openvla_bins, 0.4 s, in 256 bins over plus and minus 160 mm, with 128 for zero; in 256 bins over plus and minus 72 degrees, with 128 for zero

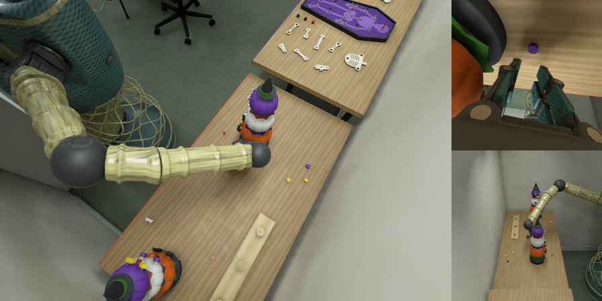R 32 -1 948, -31 -6 95, -80 56 -23, 31. Base. Camera 947, -1 -38 -92

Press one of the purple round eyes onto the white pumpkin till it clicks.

128 129 131 128 128 128 70 128 128 128
